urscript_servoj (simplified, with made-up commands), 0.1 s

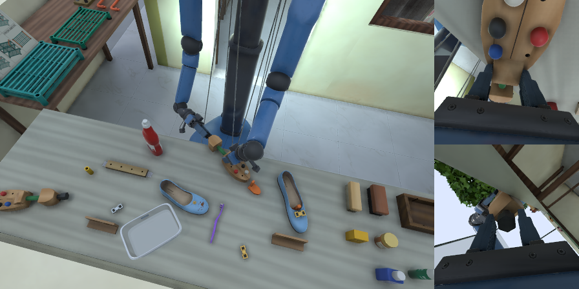R joints 3 -5 43 112 -74 161, 366 -34 27, 51 86 0, -50 29 -81, 40. L joints -2 12 73 24 -98 -119, 453 115 53, -23 -39 -89, 86 -51 1, 48. Torso joints 842. Base. Camera 941 181 980, -49 -13 -86, -34 94 5
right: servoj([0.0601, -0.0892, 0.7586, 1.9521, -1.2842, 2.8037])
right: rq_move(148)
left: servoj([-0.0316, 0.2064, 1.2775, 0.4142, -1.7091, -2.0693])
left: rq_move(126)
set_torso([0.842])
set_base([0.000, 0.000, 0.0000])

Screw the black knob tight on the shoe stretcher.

right: servoj([0.0630, -0.0930, 0.7714, 1.9414, -1.2829, 2.3952])
left: servoj([-0.0329, 0.2037, 1.2826, 0.4106, -1.7071, -2.0695])
left: rq_move(152)
set_base([0.000, 0.000, 0.0002])
